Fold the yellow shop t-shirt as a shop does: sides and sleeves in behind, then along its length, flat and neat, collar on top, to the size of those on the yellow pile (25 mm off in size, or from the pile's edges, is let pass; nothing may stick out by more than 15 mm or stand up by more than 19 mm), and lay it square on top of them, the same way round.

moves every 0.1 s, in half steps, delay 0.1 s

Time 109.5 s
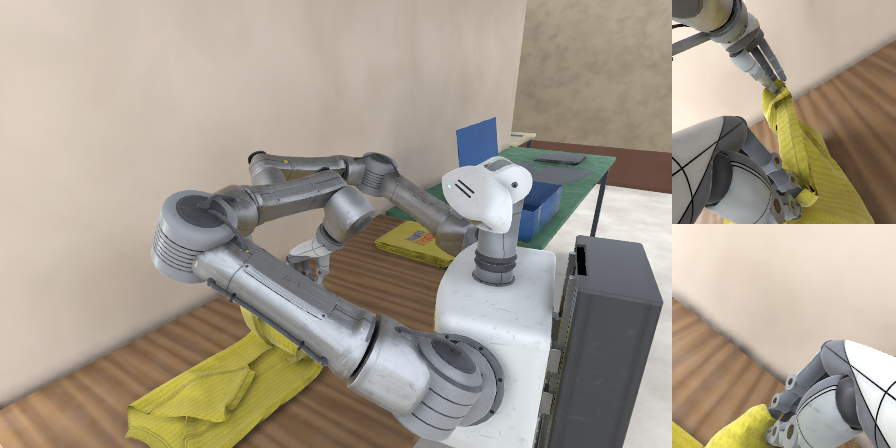C522 R438624504500600500418500557001t517539635i526556636m507557637r489553632e529579544 L485625467500600499589500454000t517459635i526446636m507446636r489449631e452559391

R522500530500510500500t505540481 L508500513502510500500t505462481 B499490524
R522500530500510500500t505540481 L508500511500510500500t505462481 B498490524
R522498526502508500500t505540481 L511498510500510500500t505462481 B498490524
R522496528502508500500t505540481 L512498512500510500500t505462481 B498490525
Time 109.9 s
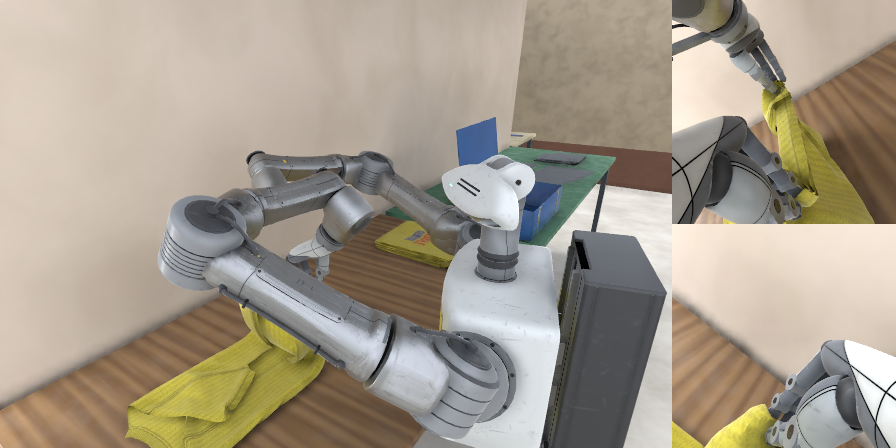C522 R438625504499600500418500557001t517539635i526556636m507557637r489553632e526579547 L485625467500600500589500453000t517459635i526446636m507446636r489449631e455560387

R522496528500510500500t505540481 L510498512500510500500t505462481 B499489525
R522498530500510498500t505540481 L508498511500510500500t505462481 B499489525
R522498530500510498500t505540481 L510498514500510500500t505462481 B499489525
R522498528500510500500t505540481 L510498512500510500500t505462481 B498489525
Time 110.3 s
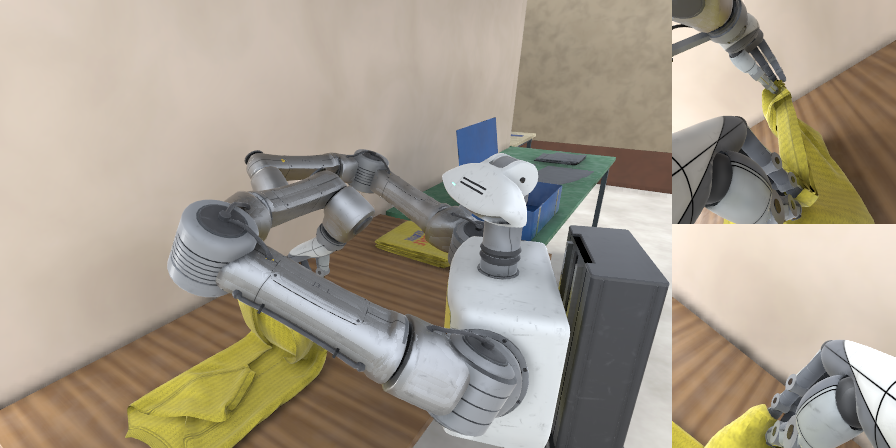C522 R438624504500600500418500557001t517539635i526556636m507557637r489553632e523579550 L485625467500600500589500454000t517459635i526446636m507446636r489449631e460560384

R524496526500510500500t505540481 L510498512502510500500t505462481 B498490525
R524496528502510500500t505540481 L510498512502510500500t505462481 B499490525
R522498528502510500500t505540481 L510498512500510500500t505462481 B499489525
R520500527500510500500t505540481 L508500511500510500500t505462481 B498489525
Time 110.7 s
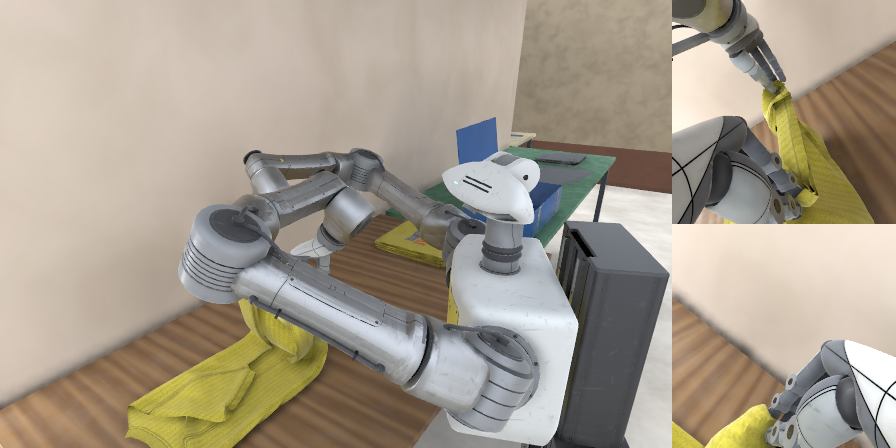C522 R438624504499600500418499557001t517539635i526556636m507557637r489553632e519578553 L485624466499600500589500454000t517459635i526446636m507446636r489449631e464561380

R522498530500510500500t505540481 L510498514500510500500t505462481 B498490524
R524496528500508500500t505540481 L511498510500510500500t505462481 B499490524
R522498526500508498500t505540481 L511498510500508500500t505462481 B499490524
R520498525500510498500t505540481 L508498511502508498500t505462481 B499490524
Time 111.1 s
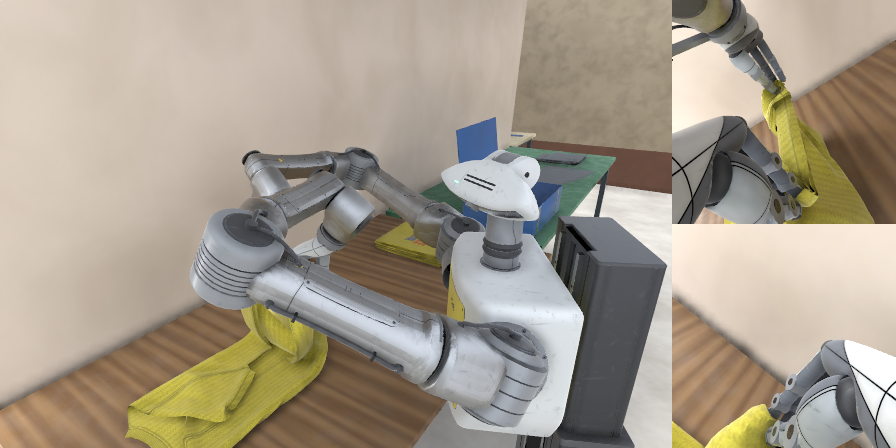C522 R438624504499600500417500556001t517539635i526556636m507557637r489553632e516578556 L485625466499600499589500454000t517459635i526446636m507446636r489449631e469562378

R520498525500510500500t505540481 L508498511502510498500t505462481 B498490523
R520498525502508500500t505540481 L509498509500510500500t505462481 B498491522
R521496523502508500500t505540481 L511498510500508500500t505462481 B499491521
R521496523500508500500t505540481 L511498510500508500500t505462481 B499491521
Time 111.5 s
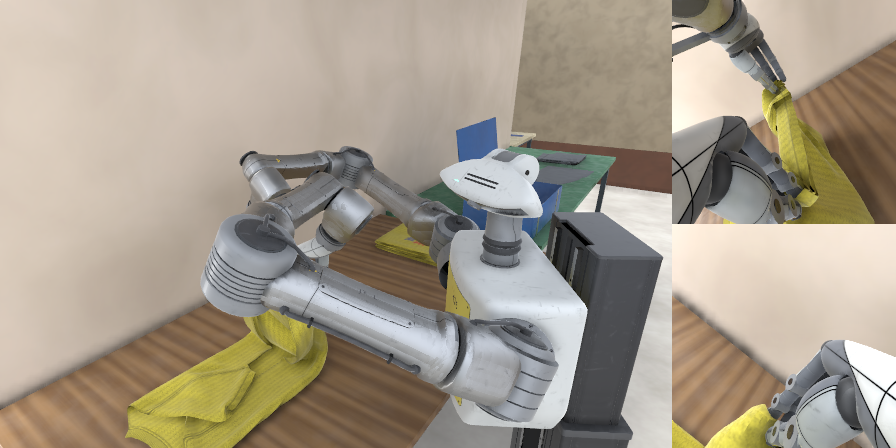C522 R438624504500600500418500557001t517539635i526556636m507557637r489553632e513578559 L484625466500600500589500454000t517459635i526446636m507446636r489449631e474563375

R517498523500508500500t505540481 L509500509500508500500t505462481 B499491521
R517498523500508500500t505540481 L509498509500508500500t505462481 B499492520
R517496521500506500500t505540481 L509498507500508500500t505462481 B499492519
R517498519500506500500t505540481 L509498507500508500500t505462481 B499492518
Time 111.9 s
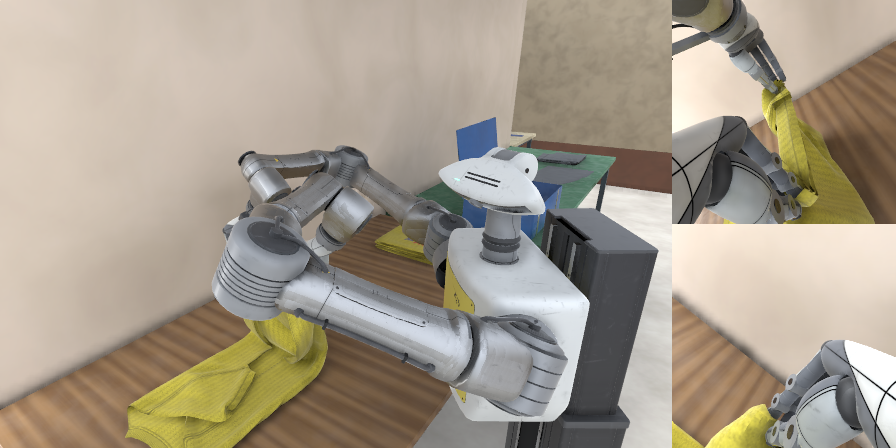C522 R437624504500600500418500557001t517539635i526556636m507557637r489553632e509577561 L484625466500600500589500454000t517459635i526446636m507446636r489449631e477563373

R517498519502506500500t505540481 L509498507502506500500t505462481 B499493517
R515498518502506500500t505540481 L507498507502506500500t505462481 B499493516
R514496516500506500500t505540481 L507500505500506500500t505462481 B499493515
R514496514500506500500t505540481 L507500505500506500500t505462481 B499494514
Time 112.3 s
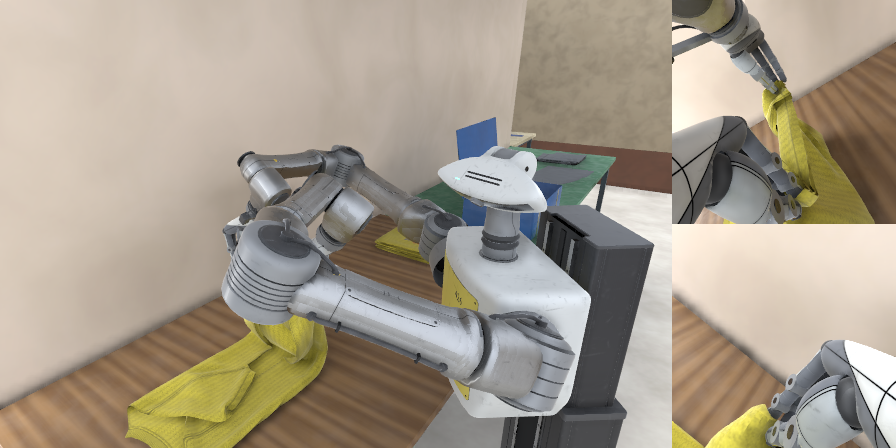C522 R438624504500600500417500556001t517539635i526556636m507557637r489553632e506577563 L484624466500600500589500454000t517459635i526446636m507446636r489449631e481564372

R514498514500506500500t505540481 L507498507500506500500t505462481 B499495513
R512498512t505540481 L507498505500506500500t505462481 B499495513
R510496512500504500500t505540481 L506498503500504500500t505462481 B499495512
R510498512t505540481 L506498503500504500500t505462481 B499496510
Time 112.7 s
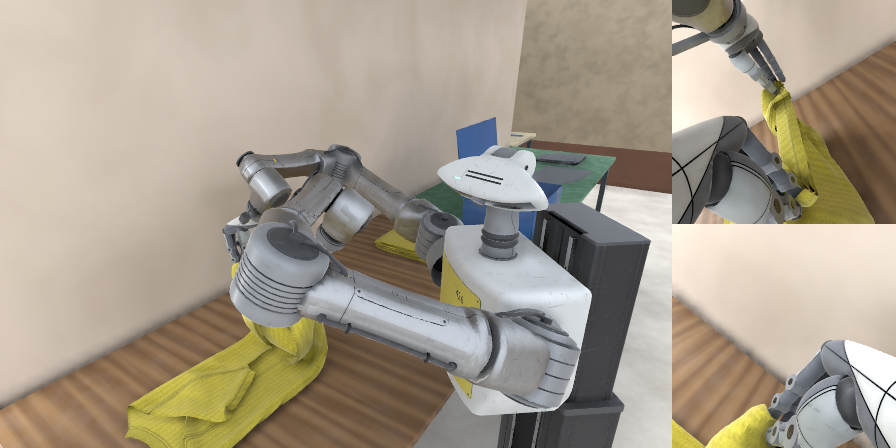C522 R437624503500600500417500556001t517539635i526556636m507557637r489553632e504577564 L484625466500600500589500454000t517459635i526446636m507446636r489449631e484564371

R509498509502504500500t505540481 L506498503t505462481 B499496509
R509498507t505540481 L506498503500502500500t505462481 B500497508
R507498505500502500500t505540481 L504498501500502500500t505462481 B500497507
R505498505t505540481 L504498501500504500500t505462481 B500498505
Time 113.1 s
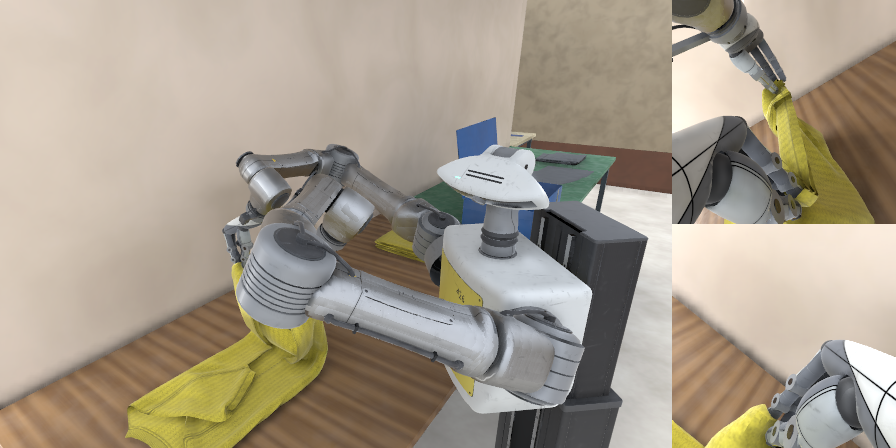C522 R438624503500600500417499556001t517539635i526556636m507557637r489553632e502577564 L484624466500600500589500455000t517459635i526446636m507446636r489449631e486564371

R506496503500502500500t505540481 Lt505462481 B499498504
R506496503t505540481 L504498501t505462481 B500498503
Rt505540481 Lt505462481
Rt505540481 Lt505462481
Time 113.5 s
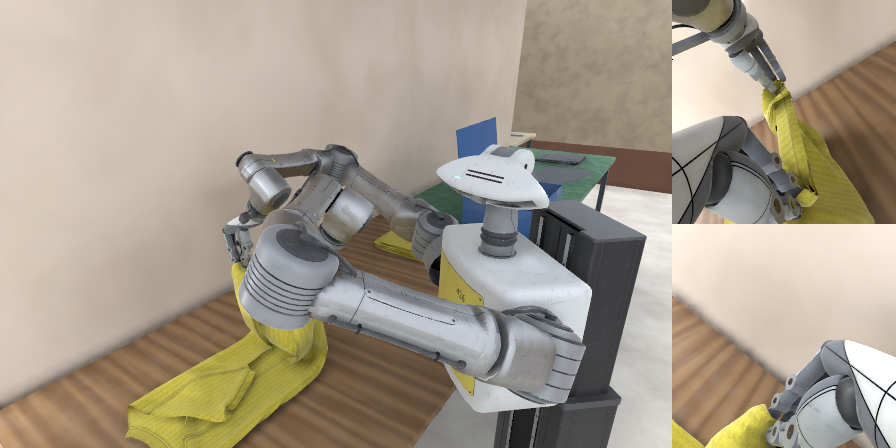C522 R437624503500600500417500556001t517539635i526556636m507557637r489553632e502577565 L484624466500600500589500454000t517459635i526446636m507446636r489449631e486564370

Rt505540481 Lt505462481
Rt505540481 Lt505462481
Rt505540481 Lt505462481
Rt505540481 Lt505462481
